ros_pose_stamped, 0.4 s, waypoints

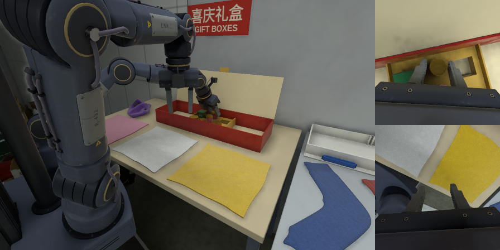R 358 -201 223, 0 0 -100, 70 -72 0, 50. L 719 -57 63, 53 -6 -85, -11 -99 0, 42. Base. Camera -6 -614 433, 62 65 -44, 72 -70 -3
right_pose: {position: {x: 0.3578, y: -0.2011, z: 0.2229}, orientation: {x: -0.927, y: -0.376, z: 0.001, w: 0.000}}
right_gripper: {position: 0.0499}
left_pose: {position: {x: 0.7189, y: -0.0572, z: 0.0628}, orientation: {x: 0.959, y: -0.055, z: 0.276, w: 0.015}}
left_gripper: {position: 0.0415}
base: {forward: 0.0000, left: 0.0000, turn_left: 0.000}

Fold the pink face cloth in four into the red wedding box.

right_pose: {position: {x: 0.3571, y: -0.1979, z: 0.2217}, orientation: {x: -0.924, y: -0.382, z: 0.001, w: 0.001}}
left_pose: {position: {x: 0.7000, y: -0.0485, z: 0.1315}, orientation: {x: 0.961, y: -0.060, z: 0.269, w: 0.017}}
base: {forward: 0.0000, left: 0.0001, turn_left: 0.000}
